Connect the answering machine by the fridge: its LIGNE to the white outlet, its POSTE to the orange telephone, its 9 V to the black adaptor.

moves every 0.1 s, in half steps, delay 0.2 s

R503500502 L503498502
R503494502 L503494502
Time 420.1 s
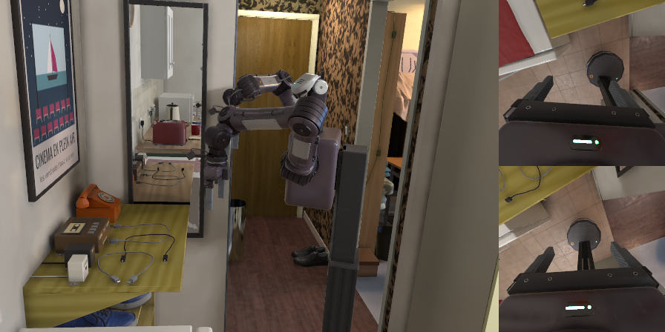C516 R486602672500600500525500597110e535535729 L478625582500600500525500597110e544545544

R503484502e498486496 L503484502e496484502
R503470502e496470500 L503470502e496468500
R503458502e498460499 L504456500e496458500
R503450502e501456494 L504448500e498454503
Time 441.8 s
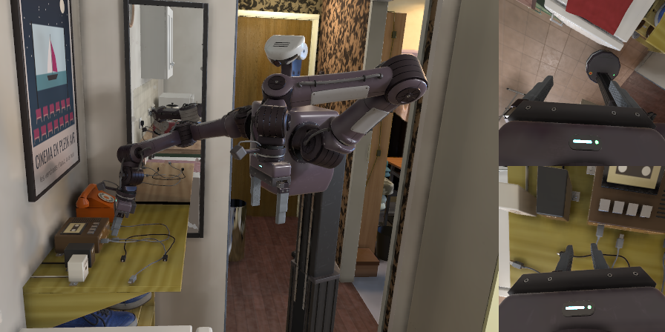C516 R390665597472595488457499590034e439587673 L515594485500600501455500589110e590514500

R562504409504434505500
R562504409503434502500
R560504412502436501500e483500443
R555510421502442501500e486500442
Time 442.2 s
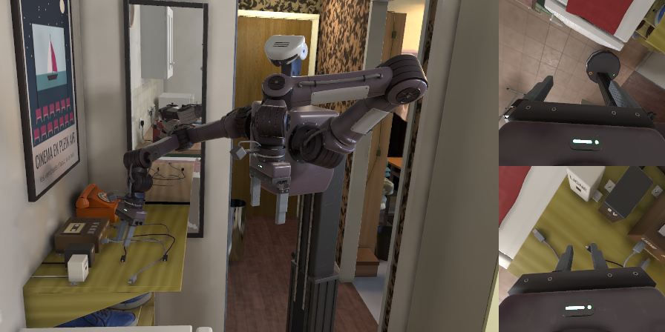C516 R403666577478595478418495558034e436590664 L515594485500600501455500589110e590514500

R546514432504448500500
R535520449505460496500
R525520466505474496500
R515518483505486496500
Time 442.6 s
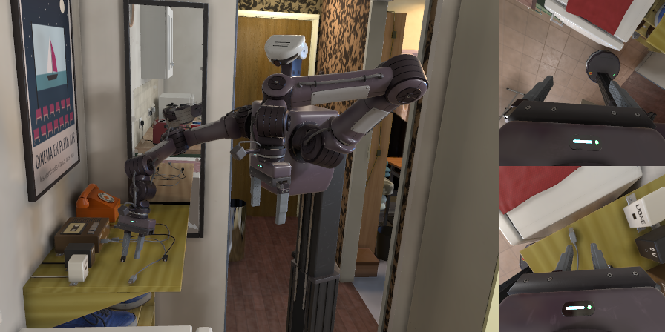C516 R413668562488596474403494524034e434590654 L515595485500600501455500589110e590514500

R508514495502494497500
R502508501
hold
R501498503500500500500
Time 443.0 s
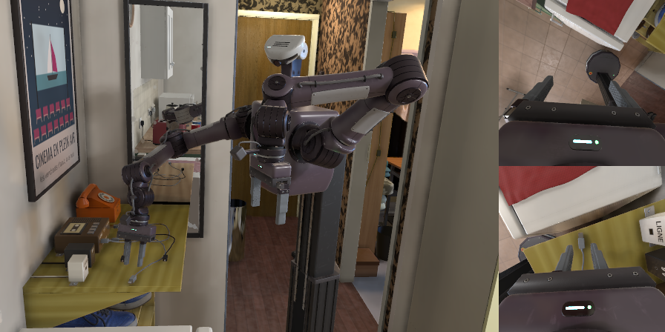C516 R415672558493597476401497514034e434591647 L515595485500600501455499589110e590514500

hold
hold
hold
hold
R500498504
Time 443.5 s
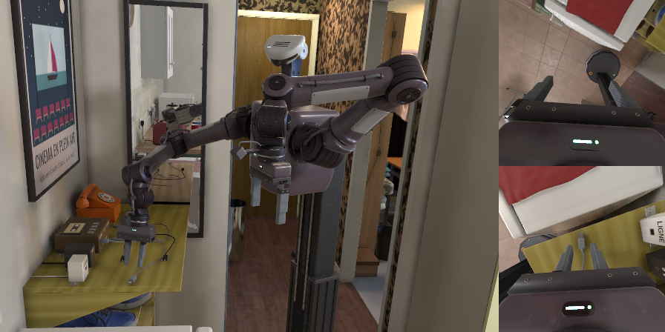C516 R415672558493597476401497514034e434592647 L515595485500600501455499589110e590514500

hold
hold
hold
R501518503502500497500
R502536501506500494500
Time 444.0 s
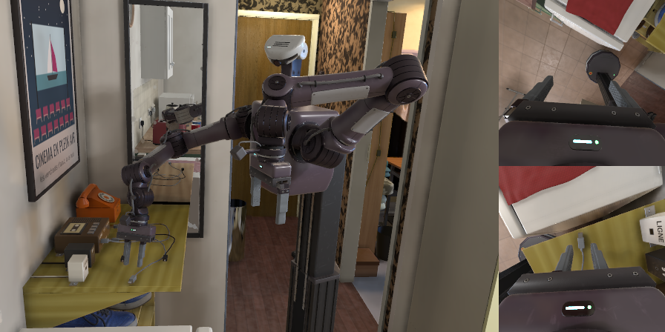C516 R415672558493597476401497514034e434592647 L515594485500600501455500589110e590514500

R503542499506500494500
R501540498
R501532503501500498500
R502520504
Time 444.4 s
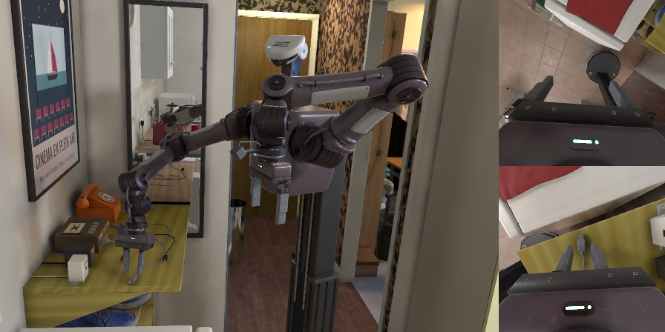C516 R415680558497598479401500514034e434594643 L515595485500600501455500589110e590514500

R501508503
hold
hold
hold
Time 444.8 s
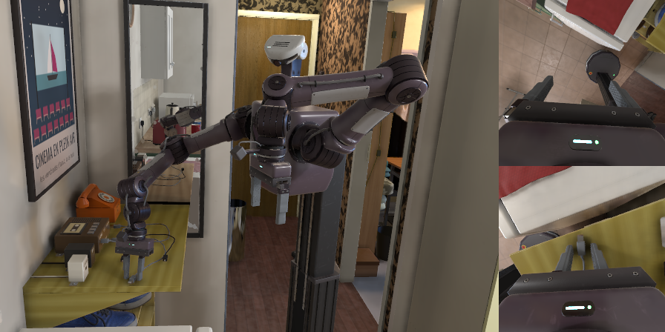C516 R415684558497598479401500514034e435596641 L515595485500600501455500589110e590514500

R501498503500500500466
hold
hold
hold
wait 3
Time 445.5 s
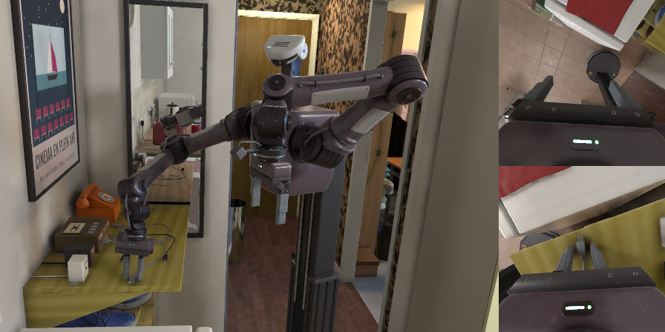C516 R415684558497598480401500514018e435596641 L515595485500600501455499589110e590514500

hold
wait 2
R501494503
R501488503
R498480503500506500500
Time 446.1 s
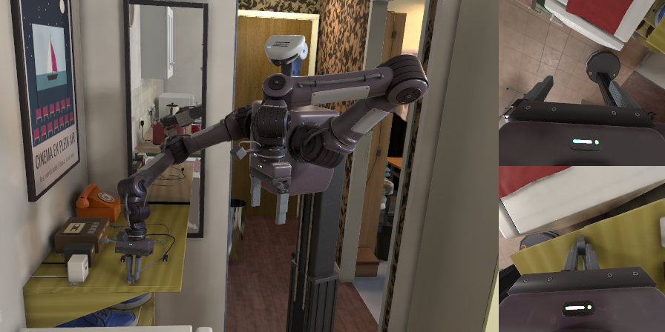C516 R415684558497598480401500514014e435596641 L515595485500600501455499589110e590514500

R493476503500514500500
R484476504501524498500
R476478504503534499500
R466484505503546499500
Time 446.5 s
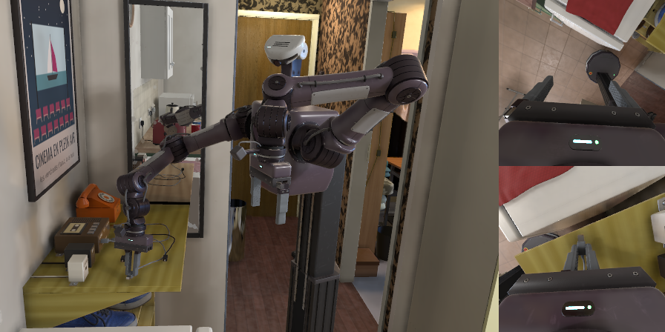C516 R414680558496598480402500522014e435595642 L515595485500600501455500589110e590514500

R461492507503558499500
R456496507503564499500
R454498507503566499500e501496468
R455498508500566500500
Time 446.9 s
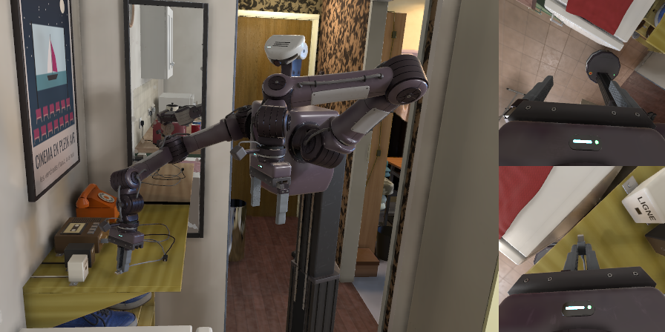C516 R405677559490598485418500557014e435594639 L515595485500600501455500589110e590514500

R455498508499566502500
R458498508500562504500
R462498505500556504500
R469498505498546503500
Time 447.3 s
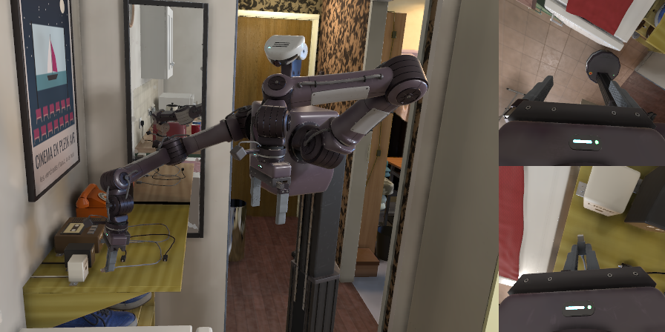C516 R395677560484598492456500590014e435594633 L515594485500600501455500589110e590515500

R477498507498534503500
R487498506499520502500
R492498505499510502500
R498498503499504502500
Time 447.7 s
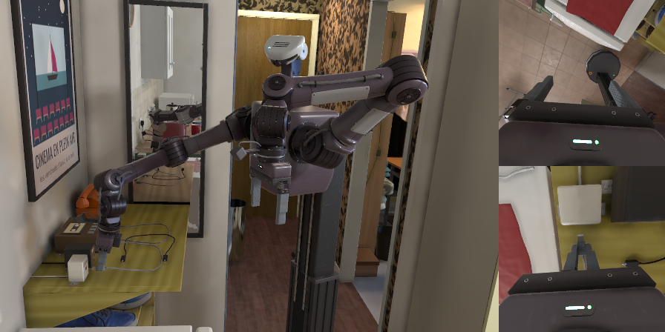C516 R388677560480598497487500599014e436595627 L515595485500600501455500589110e590515500

hold
hold
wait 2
R496498502
R492498502
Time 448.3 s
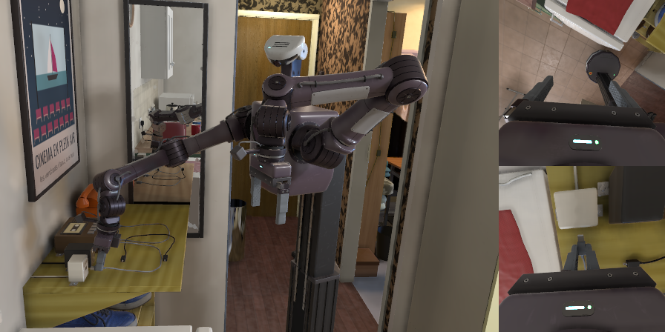C516 R388677560479598498490500599014e436595627 L515595485500600501455499589110e590515500

R488496500
R486498501
R487498502
R489498503
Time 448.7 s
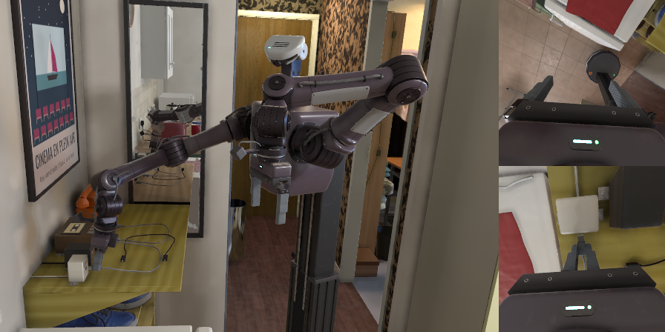C516 R385677560479598498490500599014e437594624 L515595485500600501455499589110e590515500

R487498502
R483498501500500504500
R480498502
R478496501500502504500
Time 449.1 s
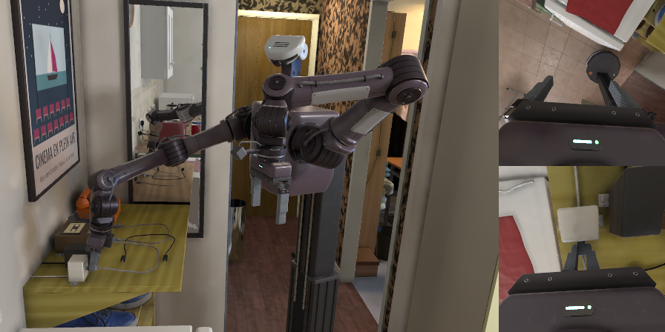C516 R382677559479598498489500599014e437593622 L515594485500600501455499589110e590515500

R481496500500502504500
R477496500499500506500
hold
hold
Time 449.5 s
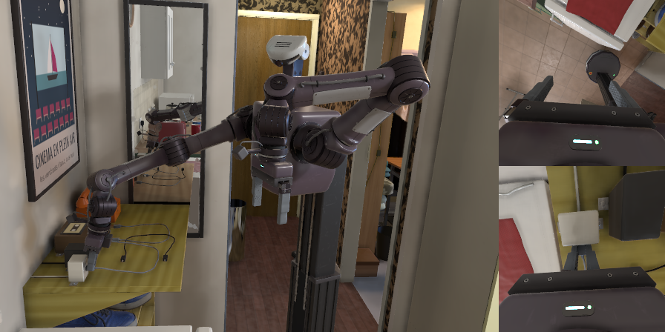C516 R381677559479598499490499599014e438592618 L516594485500600501455499589110e589514500

R487498502498500503520
R498498503497500501500
R501498503
R501498503499500502500
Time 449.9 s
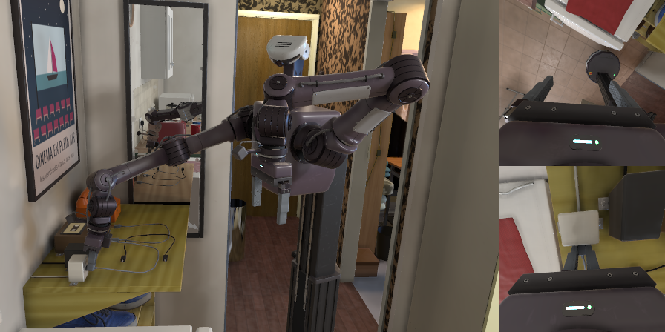C516 R381677559480598498490500599014e438592618 L516594485500600501455499589110e589514500

hold
R507496504
hold
hold
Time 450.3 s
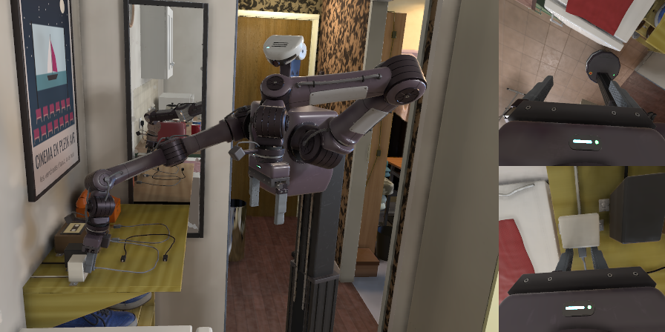C516 R381677559480598498490500599034e437592620 L515595485500600501455500589110e590515500

hold
hold
hold
R505490503
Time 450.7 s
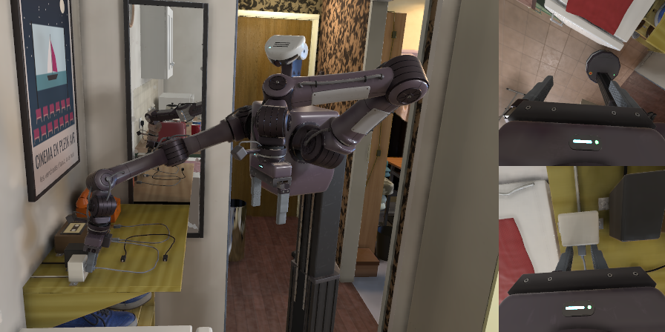C516 R381677559480598498490500599034e437592620 L515595485500600501455499589110e590515500

R511478504
R516462508
R520452510
R518452525499500502500e487486534
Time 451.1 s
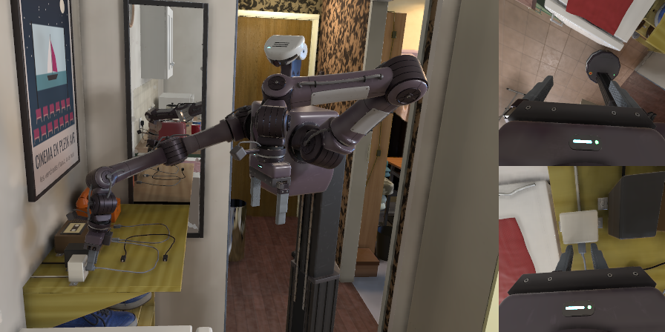C516 R382674559480598498490500599034e437592622 L515595485500600501455499589110e590515500

R515462544
R506478571501500503500
R498492592500500504500
R494500606497498505500
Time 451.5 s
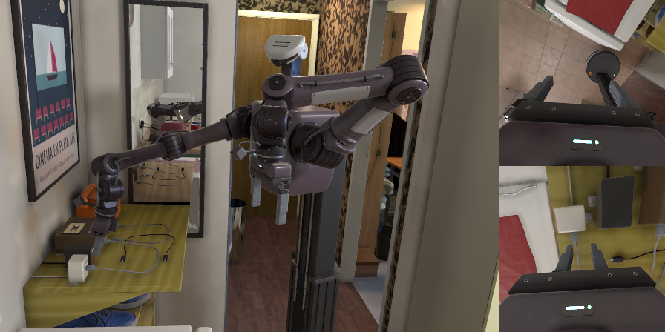C516 R385665569478597498490500599034e433590636 L515595485500600501455499589110e590514500

R492502610497498505500
R492502610500498504500
R492502610
R492504610501500503500
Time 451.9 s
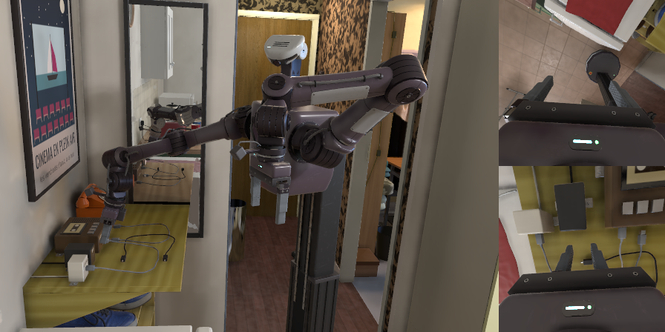C516 R383665589474596496489501599034e434592655 L515594485500600501455500589110e590514500

R493504608e527482579
R494508604501498498500e525478567
R494512595500498496500
R496522572501500494500
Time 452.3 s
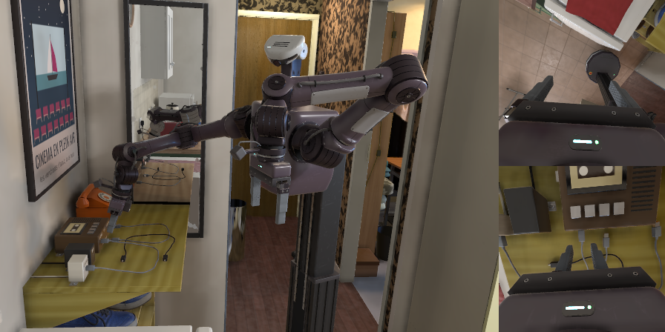C516 R381666613473596496488500599034e440589675 L515594485500600501455499589110e590514500

R500528547502500492500
R501522522501500494500
R501514505500500496500
R503506499
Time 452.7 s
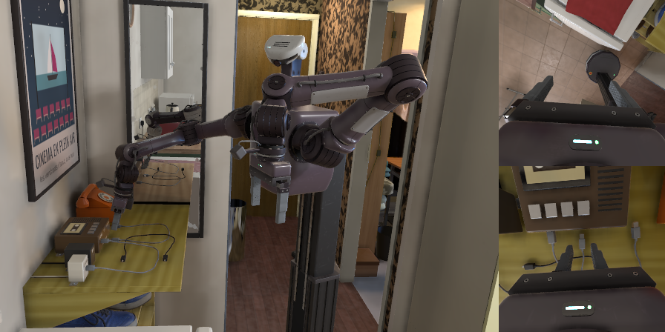C516 R380671627478597497487500599034e444587683 L515594486500600500455500589110e590514500

hold
hold
hold
hold
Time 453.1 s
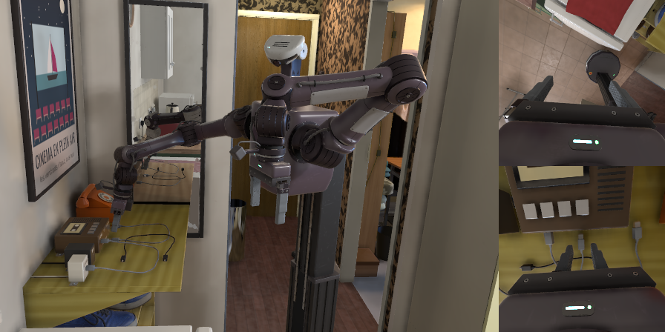C516 R380673627479598497487500599034e444588682 L515594485500600501455500589110e590514500

R503500499
hold
hold
R503498499
hold
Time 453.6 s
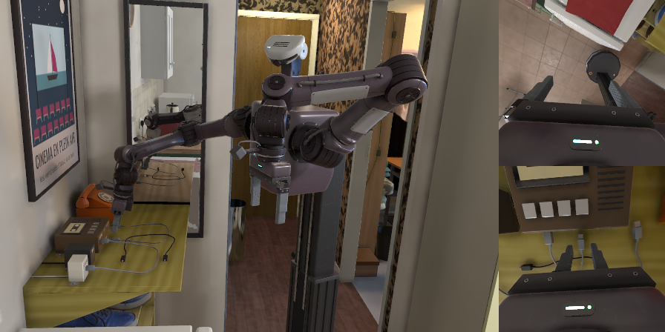C516 R380673627479598497487500599034e444588682 L515594485500600501455500589110e590514500

R503498499
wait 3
R504516498500502500500
R504534498500506500500
R504542498500506500500
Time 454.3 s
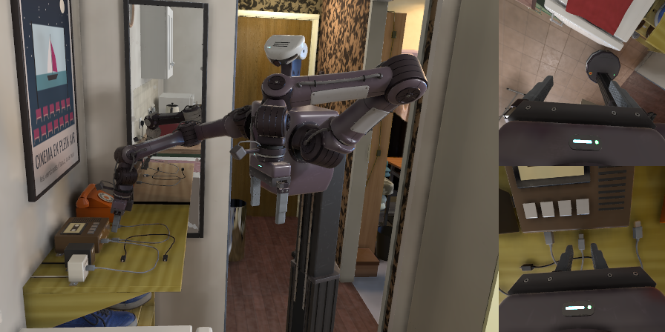C516 R380673627479598497488500599034e444588682 L515594485500600501455500589110e590514500

R503538499500504500500
R503530499
R502520501
hold
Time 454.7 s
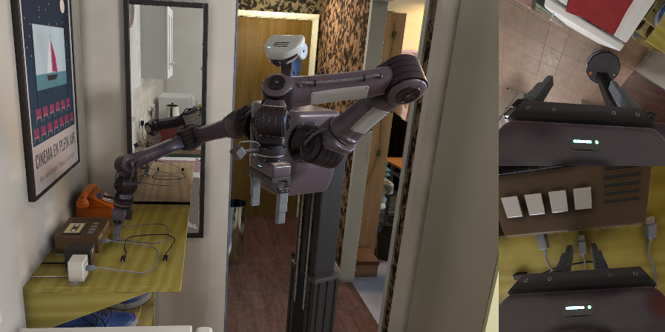C516 R380682626480598498491500600034e444591679 L515594485500600501455500589110e590514500

hold
R502498501
hold
R503498499500500500466
hold
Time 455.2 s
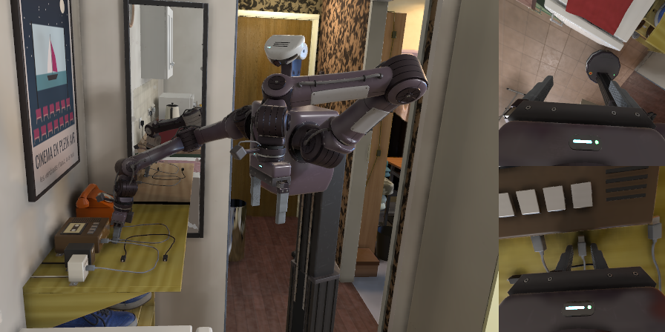C516 R380684626479598498491500600034e444592679 L515594485500600501455500589110e590514500

R502498501
hold
hold
hold
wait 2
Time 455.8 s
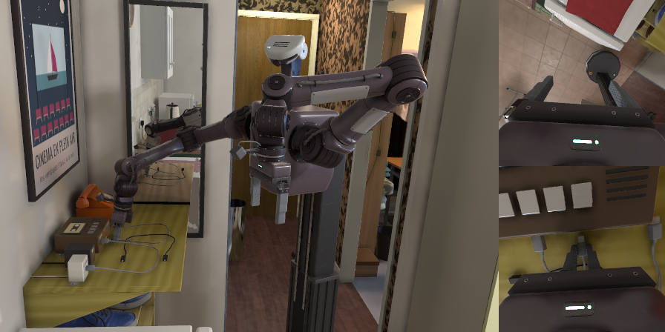C516 R380684626479598498491500600014e444592679 L515594485500600501455500589110e590514500

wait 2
R503494499
R502488501
R501480510
R502476520
R500476531
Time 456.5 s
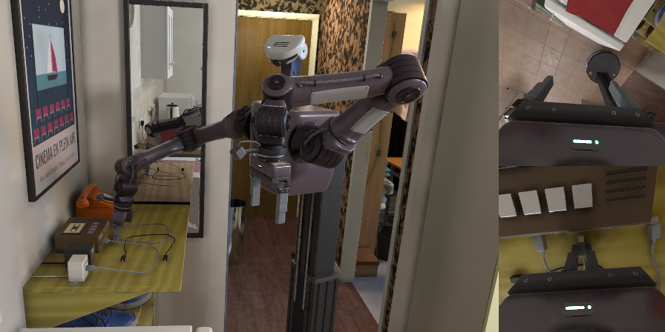C516 R380683626479598498491500600014e444592679 L515594485500600501455500589110e590514500

R499478537500498500500
R499484541
R500490539
R500496528
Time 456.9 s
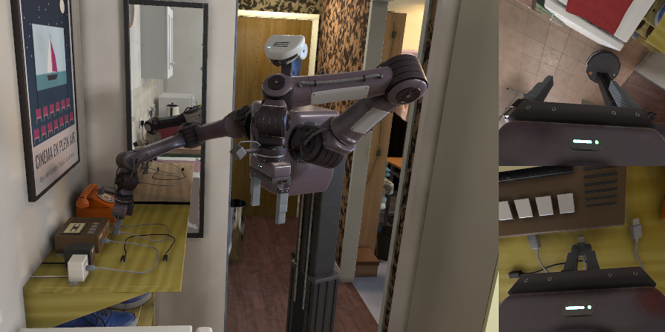C516 R380678632479598498491500600014e445589683 L515594485500600501455500589110e590514500

R501498514
hold
R502498501
hold
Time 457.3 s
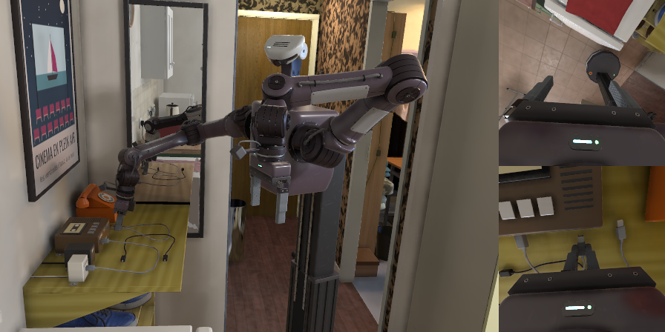C516 R379678639480598498490500600014e447587687 L515594486500600500455500589110e590514500

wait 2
R498498499
R494498499501498503500
R489498498500498504500
R488498497500500504500
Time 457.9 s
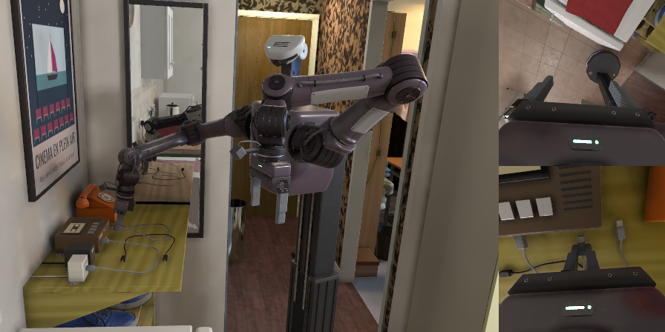C516 R378677639479598498490500600014e447587686 L515594485500600500455500589110e590514500

R489498498
R488496500499500502500
R485498498498500503500
R482498499500500504500
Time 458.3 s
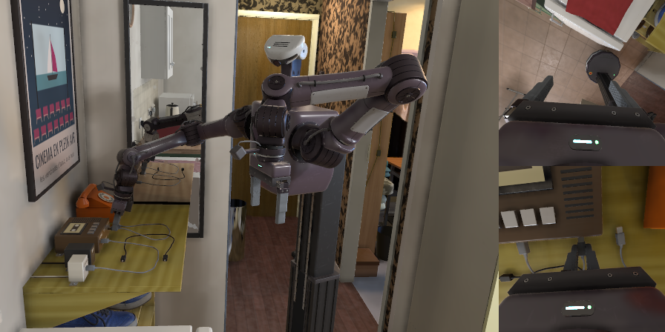C516 R376677638477597498490500599014e446588685 L515594485500600500455500589110e590514500

R482496499500500504500
R478496498500500504500
R480496498500500504500
R479496497
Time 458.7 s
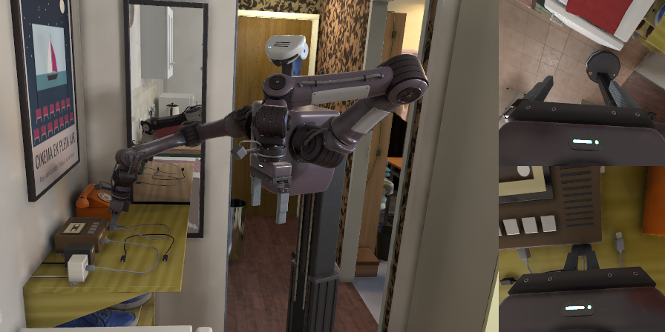C516 R373678638476597498489500599014e445588684 L515594485500600501455500589110e589514500

R478496498
R478496498498500508500
hold
hold
